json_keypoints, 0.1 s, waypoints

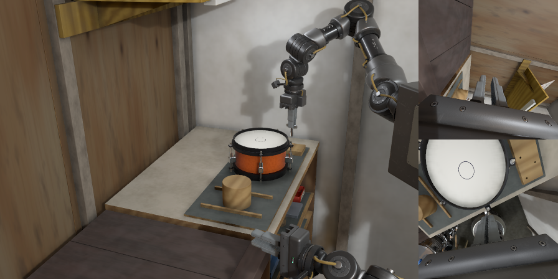R 207 -594 210, 0 0 -100, -85 -53 0, 4. L 618 -36 190, 51 -86 -2, 1 -1 100, 14. Camera 1016 765 821, -31 -87 -39, -94 35 -3
{"right": {"points": [206.3, -594.0, 329.9, 216.6, -588.0, 209.9, 196.5, -600.5, 209.9]}, "left": {"points": [557.2, 67.8, 191.7, 618.1, -35.9, 206.5, 617.8, -35.4, 172.9]}}

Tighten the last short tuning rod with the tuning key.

{"right": {"points": [206.5, -593.9, 321.9, 215.0, -588.9, 201.9, 197.9, -599.3, 201.9]}, "left": {"points": [556.6, 67.9, 191.4, 618.0, -35.6, 205.7, 617.7, -35.0, 172.2]}}
